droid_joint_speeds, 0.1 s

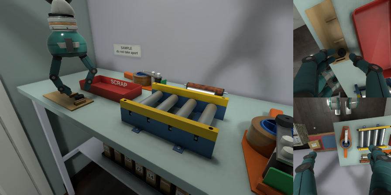R joints 132 51 -69 109 113 -98 0, 408 -33 268, 0 0 -100, 0 100 0, 126, tips 0 -75 146, 12 74 147, -12 74 147. L joints 63 120 -62 126 -81 55 7, 343 447 45, -1 0 -100, 94 -34 -1, 34, tips 0 26 146, 12 -25 147, -12 -25 147. Torso joints 359. Base. Camera 165 56 189, 72 55 -42, 61 -79 0

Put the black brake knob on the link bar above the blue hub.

[0.00, 0.00, 0.00, -0.01, 0.00, 0.00, 0.00, 0.00, 0.000, 0.000, 0.000, 0.000, 0.000, 0.000, 0.000, 0.000, 0.000, -0.11, -0.16, -0.04, -0.01, -0.27, -0.12, 0.19, 0.78, 0.000, -0.036, -0.010, 0.000, 0.026, -0.005, 0.000, 0.026, -0.005, 0.000, 0.000, 0.000, 0.00]
